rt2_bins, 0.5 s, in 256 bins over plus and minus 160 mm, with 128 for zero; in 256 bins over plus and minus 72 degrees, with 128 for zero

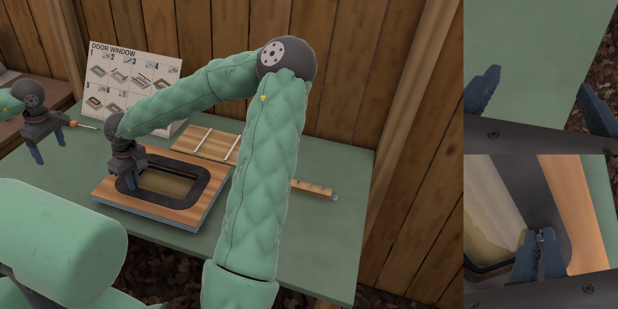R 584 110 77, 0 0 -100, -92 40 0, 8. L 642 396 122, 0 0 -100, -98 22 0, 88. Base. Camera -175 -299 870, 76 11 -64, 14 -99 1

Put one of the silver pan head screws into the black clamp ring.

0 128 128 121 128 129 124 255 128 128 128 128 128 128 51 128 128 128
